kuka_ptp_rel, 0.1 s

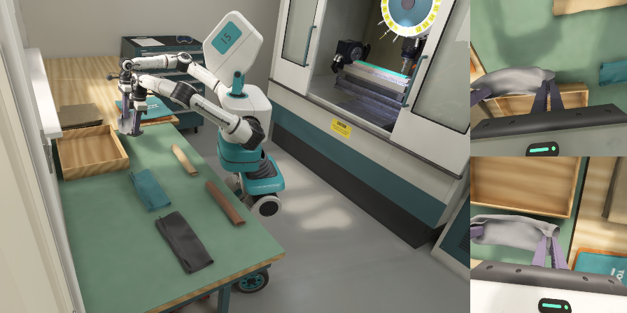R joints 118 32 -118 62 -60 83 5, 601 -251 125, 10 11 -99, 35 -94 -7, 12. L joints 121 -7 -116 59 126 -76 78, 533 -71 124, 15 -5 -99, -33 94 -10, 8. Torso joints 228. Base. Camera 363 1351 837, -19 -84 -51, -98 17 8

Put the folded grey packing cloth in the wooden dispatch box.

R: PTP_REL {A1 0.15, A2 -0.44, A3 0.33, A4 -0.43, A5 -0.21, A6 -0.45, A7 0.10}
R: GRIP(6.8)
L: PTP_REL {A1 0.56, A2 0.90, A3 0.02, A4 0.79, A5 -0.56, A6 0.48, A7 -0.04}
L: GRIP(5.5)
